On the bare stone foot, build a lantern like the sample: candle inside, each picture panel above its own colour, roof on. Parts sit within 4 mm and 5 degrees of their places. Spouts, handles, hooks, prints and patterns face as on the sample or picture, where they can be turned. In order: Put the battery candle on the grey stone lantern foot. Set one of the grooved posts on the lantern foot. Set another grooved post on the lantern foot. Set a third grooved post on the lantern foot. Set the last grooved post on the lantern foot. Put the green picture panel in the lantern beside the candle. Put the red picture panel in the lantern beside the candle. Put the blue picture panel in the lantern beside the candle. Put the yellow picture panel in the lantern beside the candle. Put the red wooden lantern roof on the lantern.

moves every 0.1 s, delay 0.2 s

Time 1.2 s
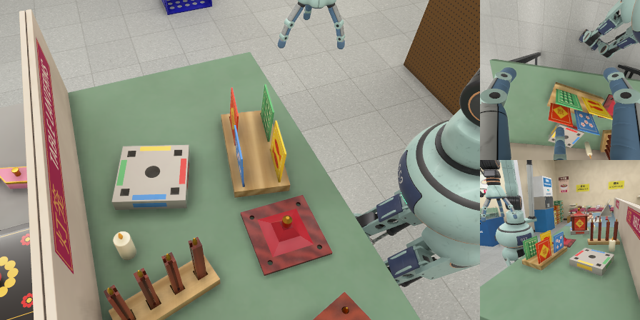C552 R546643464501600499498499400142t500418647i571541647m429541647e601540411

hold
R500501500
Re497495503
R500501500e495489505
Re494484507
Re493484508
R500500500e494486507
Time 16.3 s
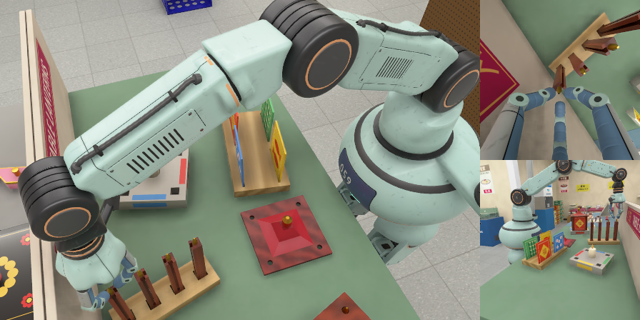C552 R448661313497600499578501437017t500483647i514508647m486508647e522576357

R500504500t500503499i496498498m504497498
Rt500507497i491495495m510494495
Rt500510495i487493492m513492492
Ri489494493m512493493
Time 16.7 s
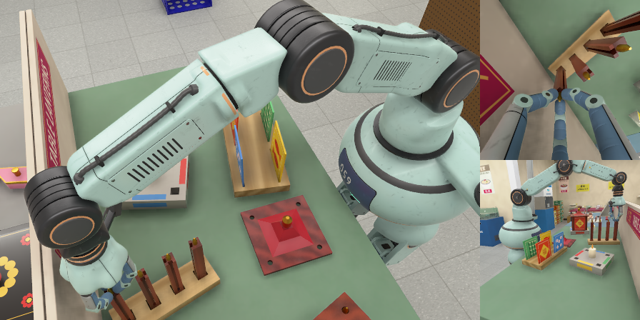C552 R448665313498600499578501437007t500488647i510506647m490506647e521577356

R500500500t500508496i490494494m510494494
Ri491495495
R500499500t500507496m510495494
R500495500
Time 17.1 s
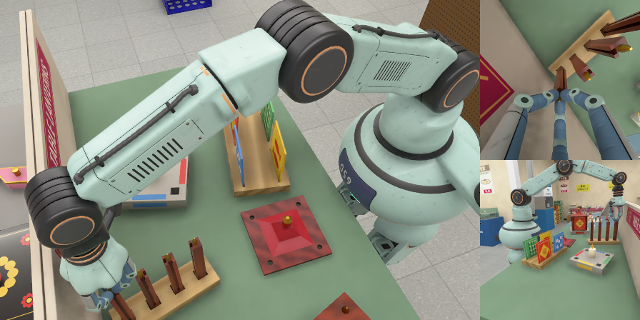C552 R448666313497600499578501437004t500489646i508505646m491505646e521577356

R500489500m509495494
R500482500
R500478502t500508496i490494494m510494494
R499478508500502500500t500509495i489494493m512493493
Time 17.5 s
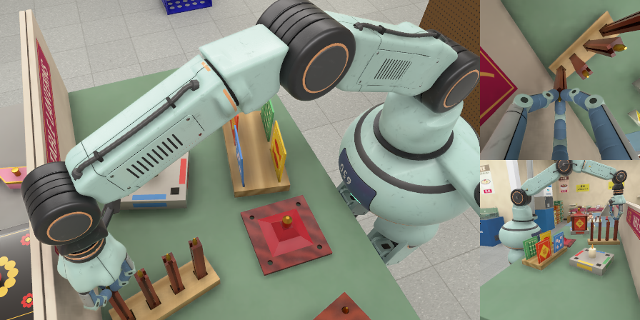C552 R448662313497600499578501437004t500489646i508505646m491505646e521577357

R497481518500504500500i488493492
R494485531500507500500
R493488542500510499500t500510495m513492492
R492490548500510499500i487493493
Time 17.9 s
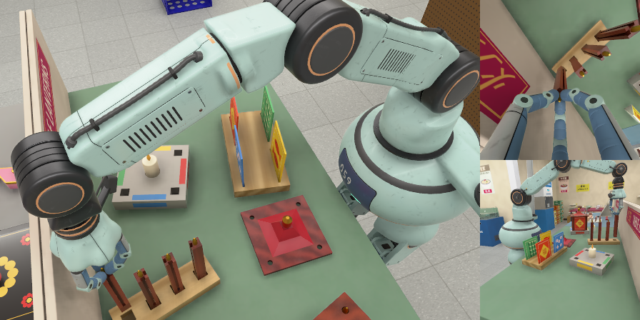C552 R447653318497600499575502434004t500490646i508505646m491505646e523572359

R491492552500509499500i487493492m514492491
R492495552500508499500
R492497552500508500500
R491497553501508500500m513492492
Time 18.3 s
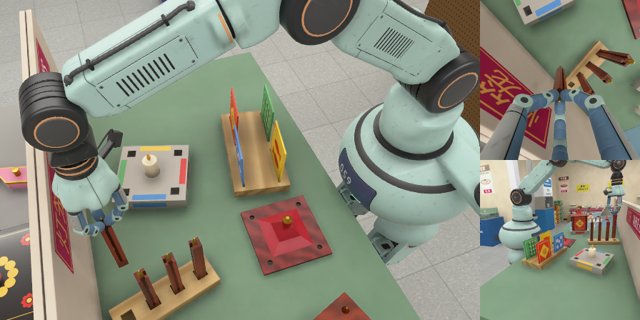C552 R443650339498600499565500424004t500490646i508505646m491505646e523565370

R491497553501507499500
R491499553501507499500i488493493
R491500553500507500500
R491500553500507500500
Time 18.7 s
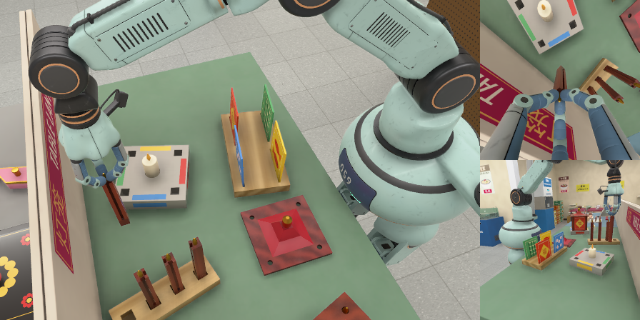C552 R440648362499600499555500417004t500490646i508505646m491505646e522561380

R492500552501508500500
R492502552501508500500
R491503553500508499500
R491504552500509499500
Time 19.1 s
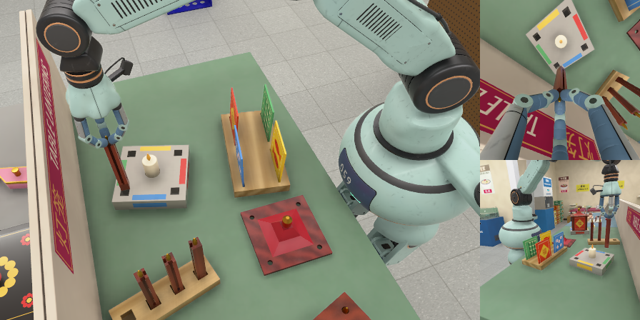C552 R436649385499600499545500411004t500490646i508505646m491505646e520561390

R491506551501510500500m512493493
R493509542501509500500
R495512533501508500500i489493493
R497513520501505500500
